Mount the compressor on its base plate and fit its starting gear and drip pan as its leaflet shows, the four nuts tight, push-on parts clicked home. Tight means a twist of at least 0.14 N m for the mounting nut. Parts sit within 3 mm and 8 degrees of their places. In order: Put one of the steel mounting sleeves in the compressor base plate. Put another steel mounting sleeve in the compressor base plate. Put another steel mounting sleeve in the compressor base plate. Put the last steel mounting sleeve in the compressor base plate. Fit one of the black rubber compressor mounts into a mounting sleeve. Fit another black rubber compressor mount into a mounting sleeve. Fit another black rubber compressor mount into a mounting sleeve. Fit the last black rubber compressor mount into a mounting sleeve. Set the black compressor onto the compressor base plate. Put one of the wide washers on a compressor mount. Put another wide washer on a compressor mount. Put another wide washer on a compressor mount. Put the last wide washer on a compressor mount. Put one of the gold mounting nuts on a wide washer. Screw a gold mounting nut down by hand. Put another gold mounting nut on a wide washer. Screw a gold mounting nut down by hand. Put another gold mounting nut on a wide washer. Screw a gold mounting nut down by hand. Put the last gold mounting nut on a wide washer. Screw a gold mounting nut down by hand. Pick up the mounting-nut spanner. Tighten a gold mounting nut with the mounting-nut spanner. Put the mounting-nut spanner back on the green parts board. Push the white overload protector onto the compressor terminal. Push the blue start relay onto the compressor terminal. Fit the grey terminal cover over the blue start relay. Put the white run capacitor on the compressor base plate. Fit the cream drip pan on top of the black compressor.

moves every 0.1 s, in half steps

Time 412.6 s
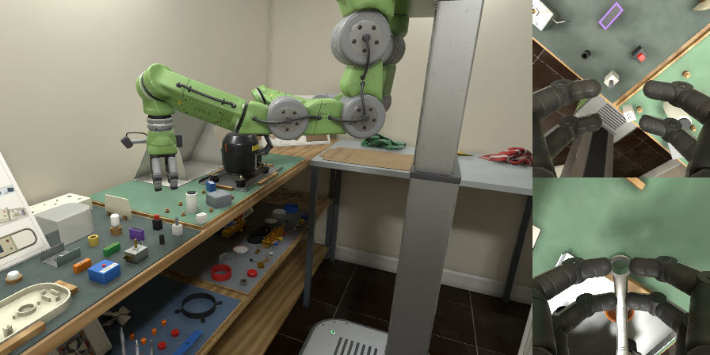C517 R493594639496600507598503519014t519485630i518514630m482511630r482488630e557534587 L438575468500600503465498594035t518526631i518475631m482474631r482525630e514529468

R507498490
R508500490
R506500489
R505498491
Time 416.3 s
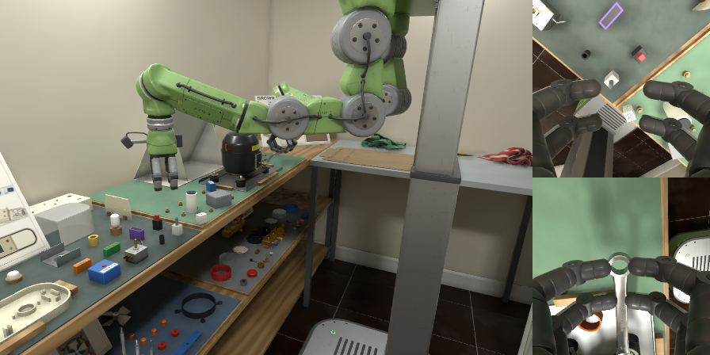C517 R518590638501600508585503448014t518485630i518514630m482511630r482488630e573539579 L438575468500600503465498594035t518526631i518475631m482474631r482525630e514529468

R444488527498504501500
R420496536498506501500
R411500540498506501500
R423500534499504503500
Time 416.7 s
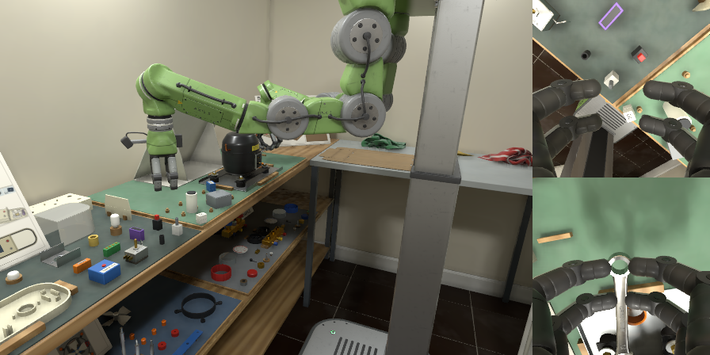C517 R501589645502600506583501444014t518485630i518514630m482511630r482488630e560534589 L438576468500600503465498594035t518526631i518475631m482474631r482525630e514529468

R449498523
R476496511502502504500
R494496501
hold
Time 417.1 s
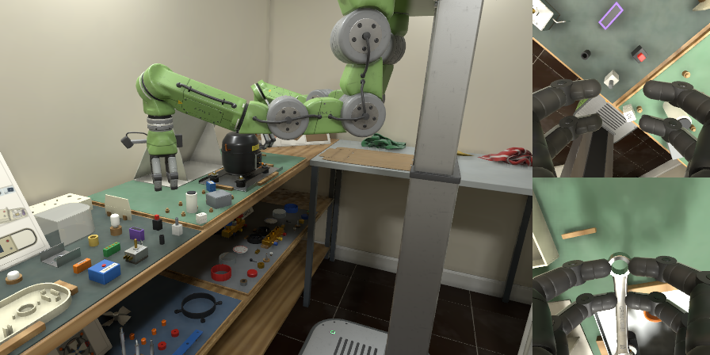C517 R496589647501600506582502443014t518485630i518514630m482511630r482488630e554532593 L438575468500600503465498594035t518526631i518475631m482474631r482525630e514529468

hold
hold
hold
R503500501
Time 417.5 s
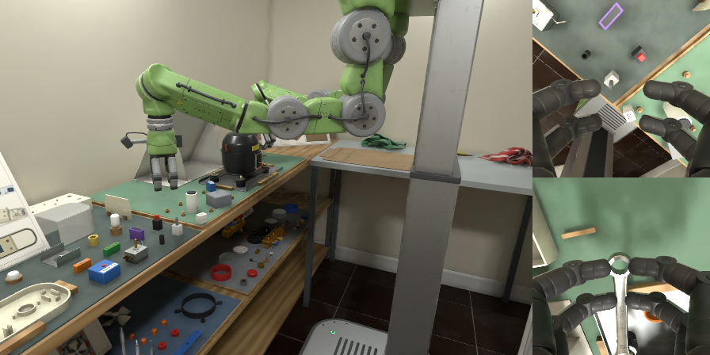C517 R496589647501600507582503443014t518485630i518514630m482511630r482488630e554532593 L438575468500600503465498594035t518526631i518475631m482474631r482525630e514529468

R503500501
hold
hold
hold
R502500499
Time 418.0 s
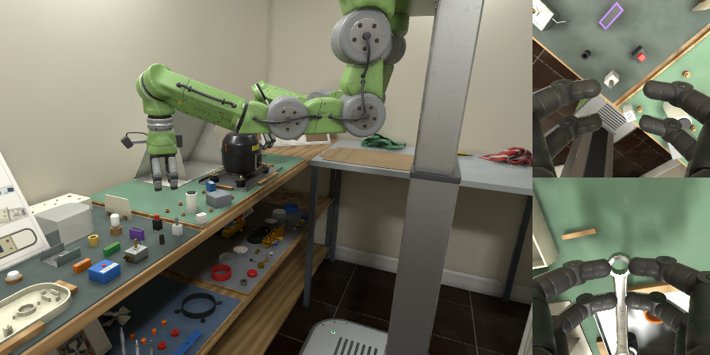C517 R496590648501600507582503443014t518485630i518514630m482511630r482488630e554532593 L438575468500600503465498594035t518526631i518475631m482474631r482525630e514529468

R501506497
R501508497
R501508497
R501508497498498501500
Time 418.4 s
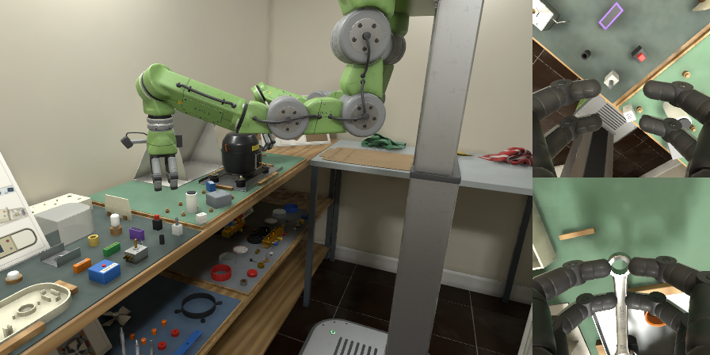C517 R496592647501600506582503443014t518485630i518514630m482511630r482488630e554533593 L438575468500600503465498594035t518526631i518475631m482474631r482525630e514529468

R501510497
R501508497
R500506496500500500500
R501502493
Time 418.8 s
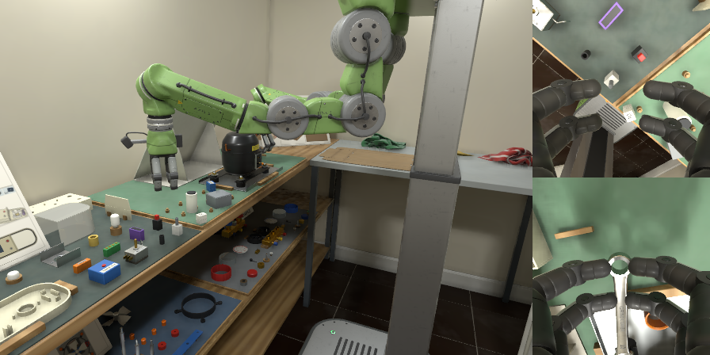C517 R496594647501600506583502444014t518485630i518514630m482511630r482488630e554533593 L438575468500600503465498594035t518526631i518475631m482474631r482525630e514529468

R500500491
R500498491
R499498492
R499498492
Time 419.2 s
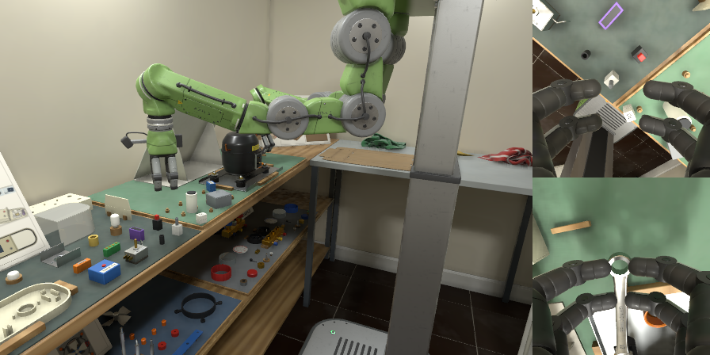C517 R495594645501600506583502444014t518485630i518514630m482511630r482488630e554534592 L438575468500600503465498594035t518526631i518475631m482474631r482525630e514529468

R500498489
R500498489
R500498489
R500498491
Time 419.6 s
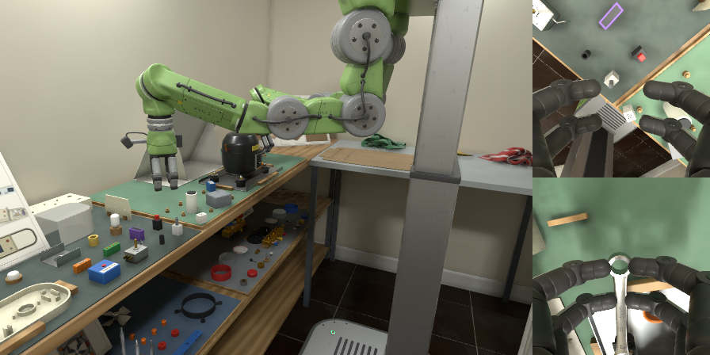C517 R494594643501600506583503444014t518485630i518514630m482511630r482488630e554534591 L438575468500600503465498594035t518526631i518475631m482474631r482525630e514529468

hold
R501498497
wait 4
R503498497
hold
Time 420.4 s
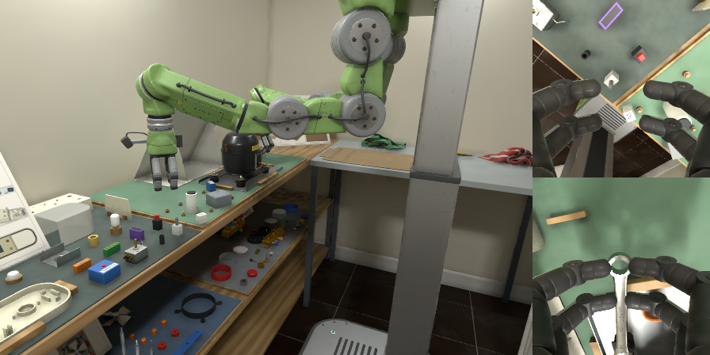C517 R494594643501600506583502444014t518485630i518514630m482511630r482488630e554534591 L438575468500600503465498594035t518526631i518475631m482474631r482525630e514529468

hold
hold
R516496486500514500500
R530496473500530500500
R535498467500538500500
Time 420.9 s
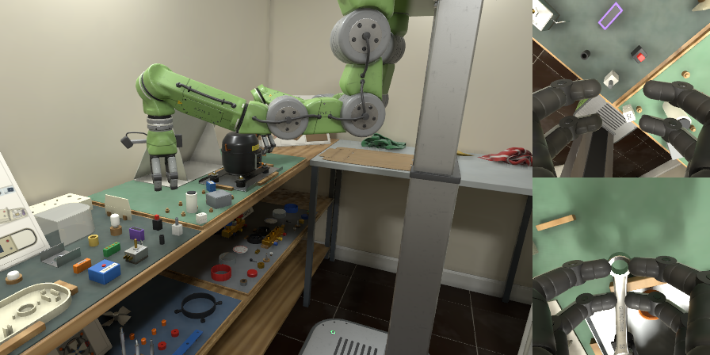C517 R497594641502600506576503435014t518485630i518514630m482511630r482488630e557536588 L438575468500600503465498594035t518526631i518475631m482474631r482525630e514529468

R534498463500540500500
R531498462499538498500
R528500461497538499500
R525500458498538501500
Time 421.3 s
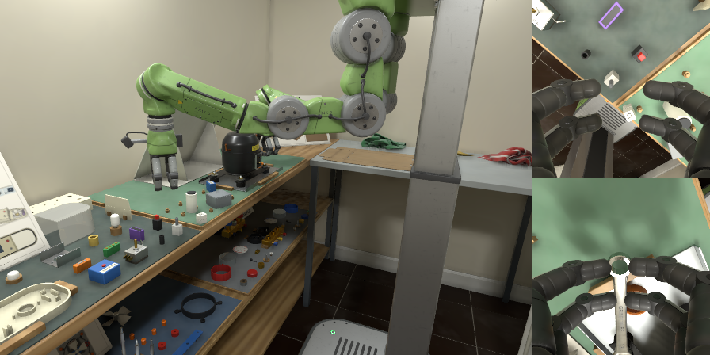C517 R504594633503600505555503416014t518485630i518514630m482510630r482488630e562540583 L438575468500600503465498594035t518526631i518475631m482474631r482525630e514529468

R522498457498540501500
R519498454499538498500
R516498458499536498500
R509498472498522501500
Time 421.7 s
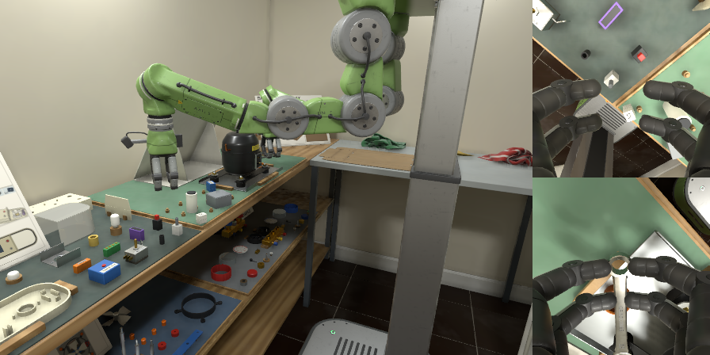C517 R508593625505600504529503404014t518484630i518514630m482510631r482488631e567542578 L438575468500600503465498594035t518526631i518475631m482474631r482525630e514529468

R505500487t501509495m500486491r500516490
hold
hold
R501498508500492500500
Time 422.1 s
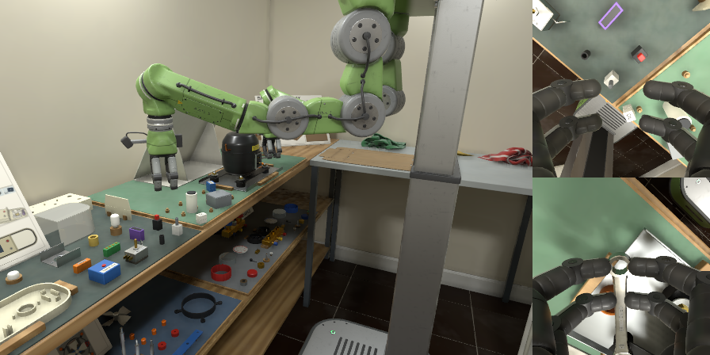C517 R508594624505600504525502403014t519484630i518514630m482510630r482488631e568543577 L438575468500600503465498594035t518526631i518475631m482474631r482525630e514529468

R503496516500486500500
R513496520500488500500
R524494520
R521496512
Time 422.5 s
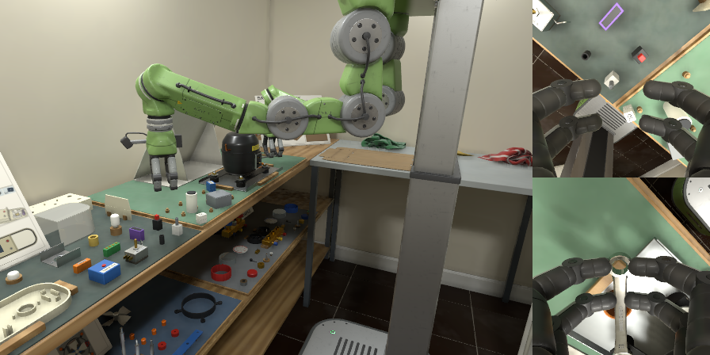C517 R510593627505600504531502405014t519485630i518514630m482510630r482487631e568542578 L438576468500600503465498594035t518526631i518475631m482474631r482525630e514529468

hold
R503496501
hold
R500496500
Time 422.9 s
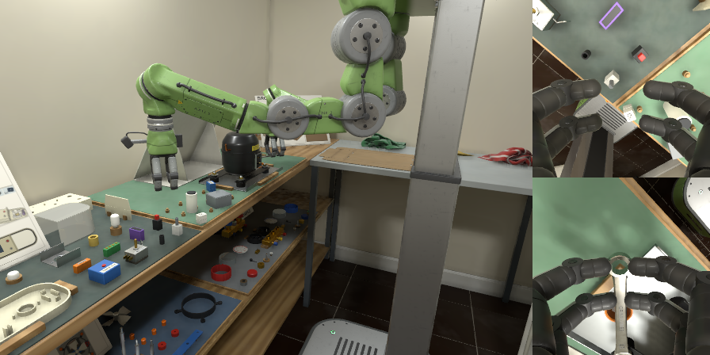C517 R511593628505600504532502405014t519484630i518514630m482510630r482488631e569542578 L438575468500600503465498594035t518526631i518475631m482474631r482525630e514529468

R503484501500504500500
R506472499500512500500
R511474495503536501500
R515486489505562502500
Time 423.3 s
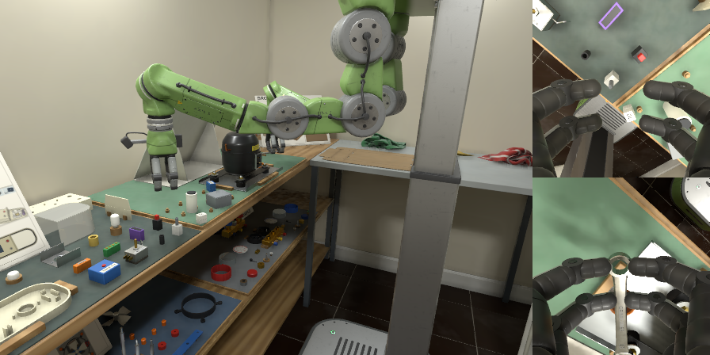C517 R512589628505600504520503402014t519484630i518514630m482510630r482488631e569541578 L438575468500600503465498594035t518526631i518475631m482474631r482525630e514529468

R516496482506584504500
R516500473507596506500
R518502452507598506500
R519502430504598505500
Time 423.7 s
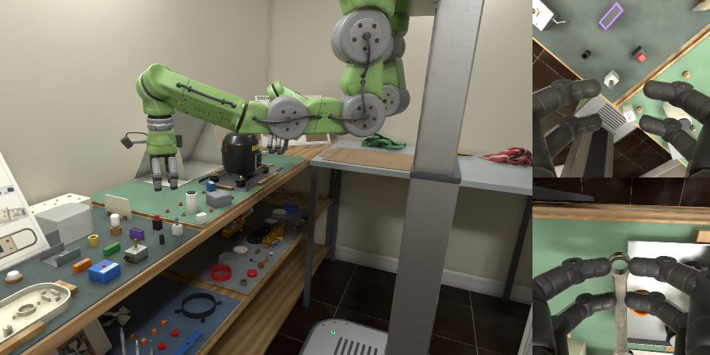C517 R515589622505600506455508411014t519484630i518514630m482510630r482488631e573546574 L438575468500600503465498594035t518526631i518475631m482474631r482525630e514529468

R519502410502592505500
R517502396502584505500i501485491m501486490r501517489
R513504389500574504500
R512504389499564503500
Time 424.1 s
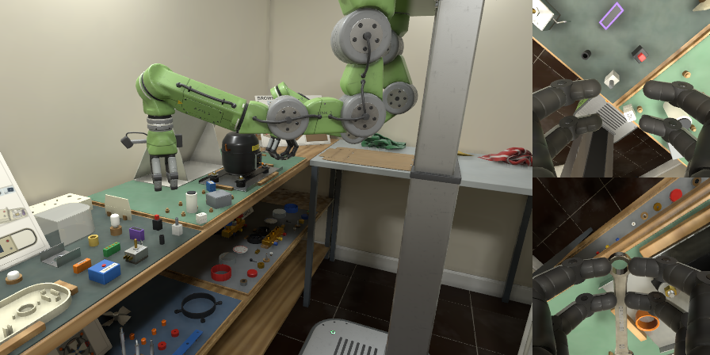C517 R518589601504600506411506454014t519485630i518514630m482510630r482488630e581551565 L438575468500600503465498594035t518526631i518475631m482474631r482525630e514529468

R512504389498554501500
R512502389498548501500
R509502388496544502500
R509502388496540502500
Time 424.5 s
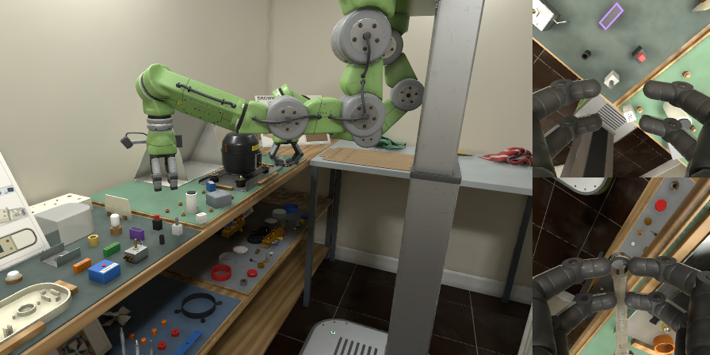C517 R520590577505600504401505490014t519485630i518514630m482510630r482488630e589553560 L438576468500600503465498594035t518526631i518475631m482474631r482525630e514529468

R509502388496538502500
R506500387496534502500
R500500388496530502500
R496500388496524500500
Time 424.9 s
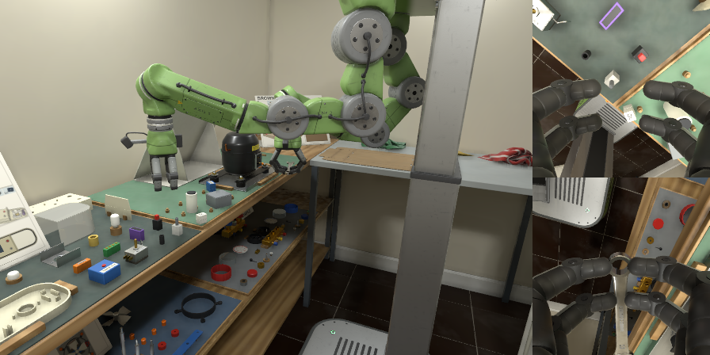C517 R522590557504600502401504513014t519485630i518514630m482510630r482488630e591552558 L438575468500600503465498594035t518526631i518475631m482474631r482525630e514529468

R486500390496516500500
R476498392494506501500
R459498400492490501500
R441496413492472501500
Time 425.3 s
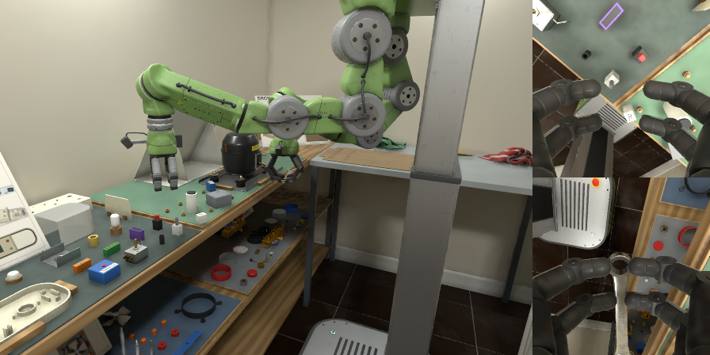C517 R516590532504600499402505521014t519485630i518514630m482511630r482488630e582553555 L438575468500600503465498594035t518526631i518475631m482474631r482525630e514529468

R419492438492446501500
R409490464491428504500i501485491m501486490r501517489
R420492488492432506500i501485491m501486490r501516489
R442492502495446504500i501485491m501486490r501516489
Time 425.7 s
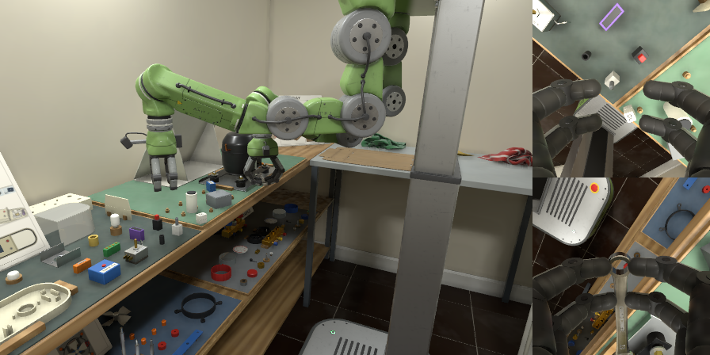C517 R499589522505600496402504479014t519485630i518514630m482511630r482488630e566550549 L438576468500600503465497594035t518526631i518475631m482474631r482525630e514529468

R470494507497468503500t499509496i501485491m501486491r501516490
Ri501485491m501486491r501516490e499454503
Ri501485491m501485491r501516490e508458503
Ri501485491m501485491r501516490
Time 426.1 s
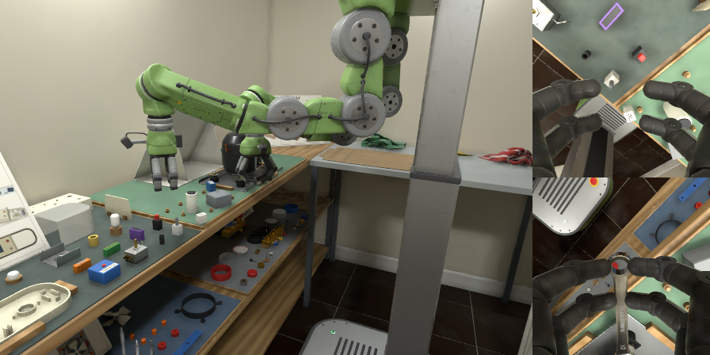C517 R495589523504600496406502465013t518485630i518514630m482511630r482488630e563549549 L438575468500600503465497594035t518526631i518475631m482474631r482525630e514529468

Ri501485491m501485491r501516490e505456502
Ri501485491m501485491r501516490e505456502
R501498502i501485491m501485490r501516490
R502498504i501485491m501485490r501516490
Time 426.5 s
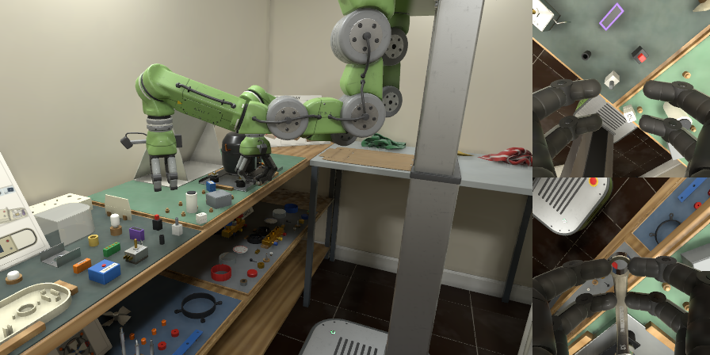C517 R495589523504600495406502465013t518485630i518514630m482511630r482488630e563549549 L438576468500600503465497594035t518526631i518475631m482474631r482525630e514529468

R502498504i501485491m501485490r501516490
Ri501485491m501485490r501516490
Ri501485491m501485490r501516490e505456502
Ri501485491m501485490r501516490
R503500501i501485491m501485490r501516490
R503506501i501485491m501485490r501516490
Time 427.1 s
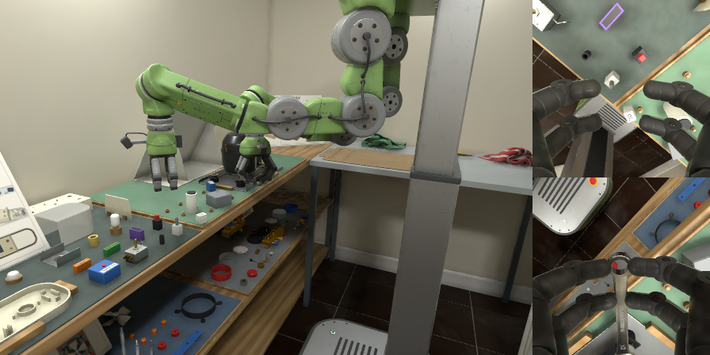C517 R495589523504600495406502465013t518485630i518514630m482511630r482488630e562549549 L438576468500600503465497594035t518526631i518475631m482474631r482525630e514529468

R503510501500502500500i501485491m501485490r501516490
R503510501i501485491m501486490r501516490
R501508502i501485491m501486490r501516490e501496502 Le498502501
R503510503499500498500i501485491m501485490r501516490
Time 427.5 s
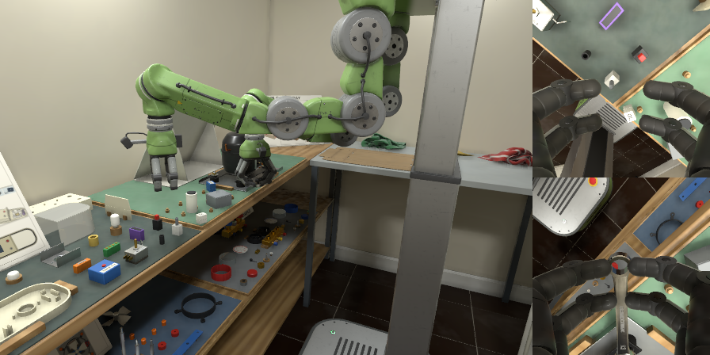C517 R494592523504600495406503466013t518485630i518514630m482511630r482488630e563550549 L438576468500600503465497594035t518526631i518475631m482474631r482525630e514529468

R503510503i501485491m501485490r501516490
R502508504498502501500i501485491m501485490r501516490
R501506502i501485491m501485490r501516490
R500502504
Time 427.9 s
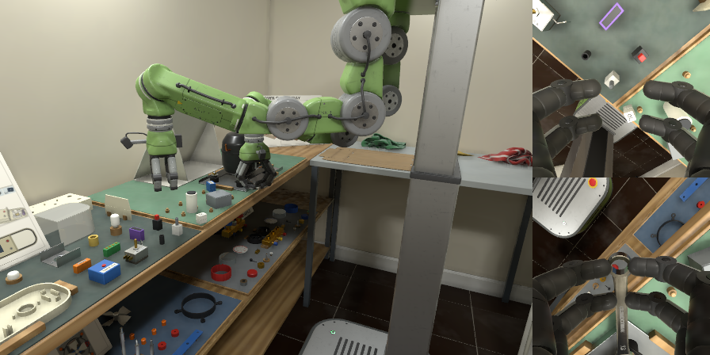C517 R494594524505600494406502467013t518485630i518514630m482511630r482488630e563550549 L438576468500600503465497594035t518526631i518475631m482474631r482525630e514529468

R497500508
R498500510
R499498507
R499498507
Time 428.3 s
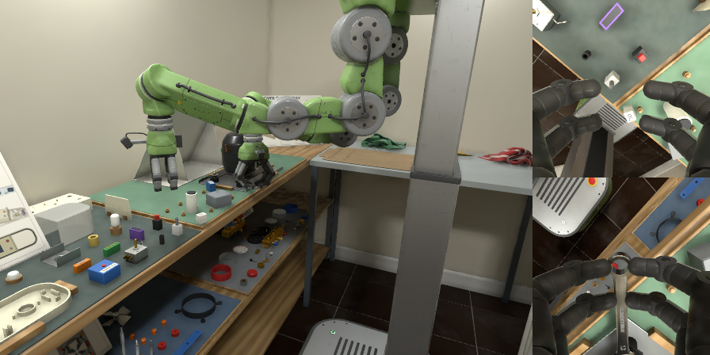C517 R493594525505600494406502467013t518485630i518514630m482511630r482488630e563550550 L438576468500600503465497594035t518526631i518475631m482474631r482525630e514529468

R497498508
R496498511t501509495i501485491m501486491r501516490
R496498511i501485491m501485491r501516490
hold
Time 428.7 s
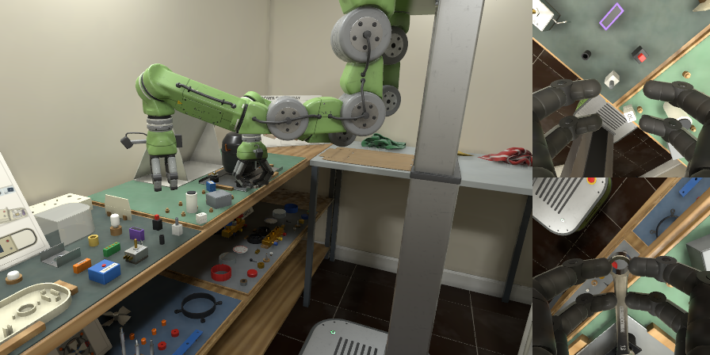C517 R492594527505600494406502467013t518485630i518514630m482511630r482488630e562550550 L438576468500600503465497594035t518526631i518475631m482474631r482525630e514529468

hold
R503498501
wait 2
Ri501485491m501486491r501516490
Ri501485491m501486491r501516490
Ri501485491m501485491r501516490
Ri501485491m501485491r501516490
Ri501485491m501485491r501516490
Ri501485491m501485491r501516490
Ri501485491m501486491r501516490
R497498499500506500500i501485491m501486491r501516491e488510499
R480498496500520500500i501485491m501485491r501516491e478506495
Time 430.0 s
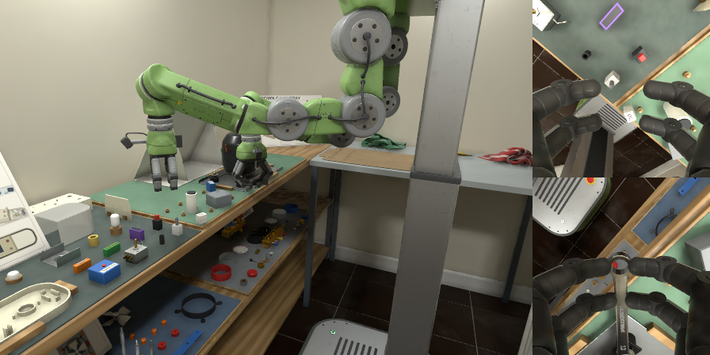C517 R491594527505600494405503470014t519485630i518514630m482511630r482488630e561551550 L438576468500600503465498594035t518526631i518475631m482474631r482525630e514530468

R466498493500532500500i501485491m501485491r501516491
R459498492500536500500t500509494i501485491m501486491r501516490
R459500497501538502500i501485491m501486491r501516490
R460498498501538502500i501485490m501485490r501516490
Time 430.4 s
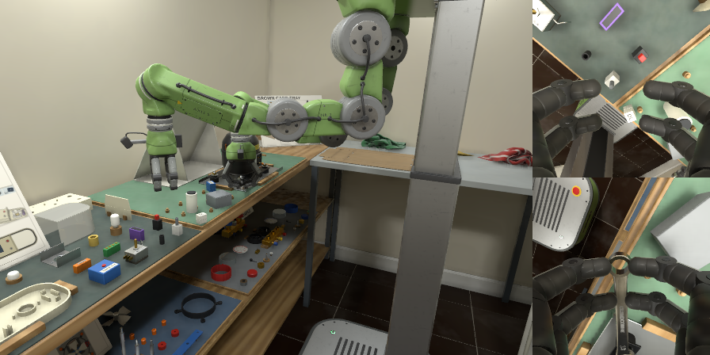C517 R482594525503600494400503496014t519485630i518514630m482511630r482488630e554550548 L438576468500600503465497594035t518526631i518475631m482474631r482525630e514530468

R460498503501538502500i501485491m501486491r501516491
R459498505500538500500i501485491m501486491r501516490
R459496507501538502500i501485491m501486491r501516490
R459496512499538503500i501485491m502486491r501516490
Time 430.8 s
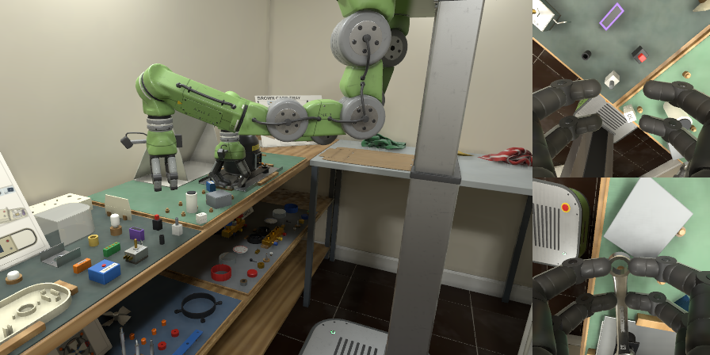C517 R473594526502600493403503524014t519484630i518514630m482511630r482488630e546548547 L438576468500600503465497594035t518526631i518475631m482474631r482525630e514530468

R468498512499532503500i502485491m502486491r502516490
R484498507501518502500i502485491m502486491r502516490
Ri502485491m502486491r502516490
Ri502485491m502486491r502516491
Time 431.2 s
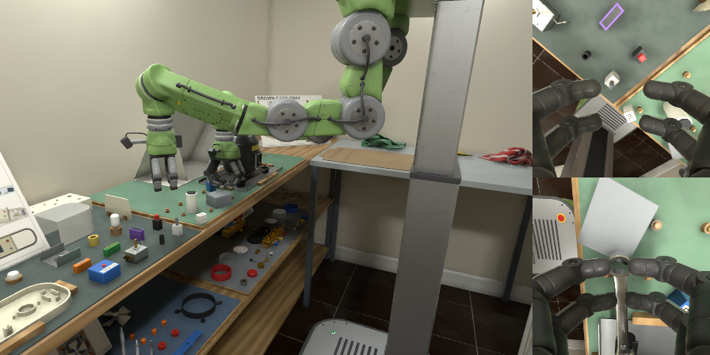C517 R470594527500600493406503534014t519484630i518514630m482511630r482488630e543547548 L438576468500600503465497594035t518526631i518475631m482474631r482525630e514530468

Ri502485491m502486491r502516490
R504498500500498500500i502485491m502486491r502516490
R511498495500490500500i502485491m502486491r502516490
R516496486500488500500i502485491m502486491r502516491
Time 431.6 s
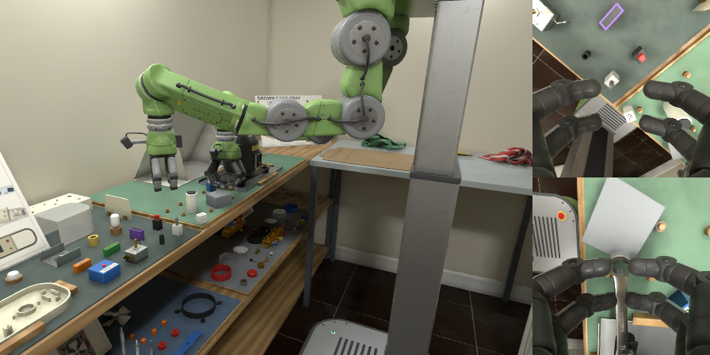C517 R471594526500600493405502530014t519485630i518514630m482511630r482488630e544548547 L438576468500600503465497594035t518526631i518475631m482474631r482525630e514530468

R513494475500492500500i502485491m502486491r502516491
R517496470500488500500i502485491m502486491r502516490
R540498477500470500500i502485491m502486491r502516490
R566498490500452500500i502485491m502486491r502516491
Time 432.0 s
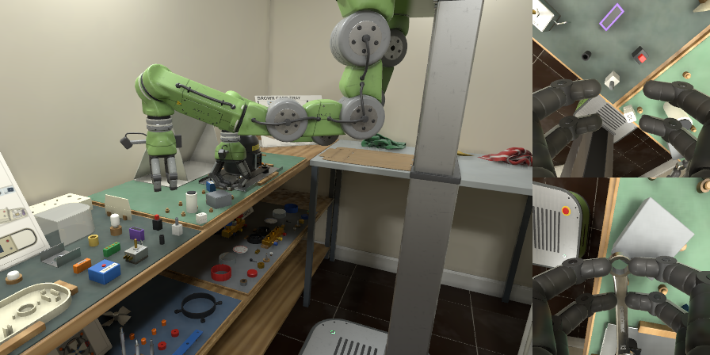C517 R477593521501600493401502514014t519485630i518514630m482511630r482488630e547549546 L438576468500600503465497594035t518526631i518475631m482474631r482525630e514530468

R577498500499444498500i502485491m502486491r502516491
R578498507499442498500i502485491m502486491r502516491
R576500514499442498500i502485491m502486491r502516491
R573500520502442499500i502485491m502486491r502516491
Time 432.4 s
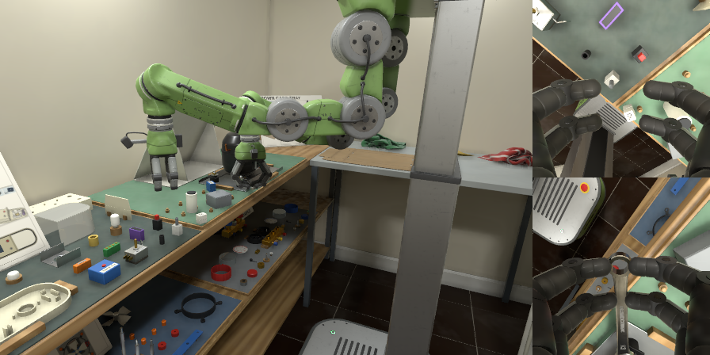C517 R493593523504600494404502473014t519485630i518514630m482511630r482488630e560552548 L438575468500600503465497594035t518526631i518475631m482474631r482525630e514530468

R570500528502442499500i502485491m502486491r502516491
R567500536501444497500i502485491m502486491r502516491
R564500544501444497500i502485491m502486491r502516491
R551500541501452497500i502485491m502486491r502516491
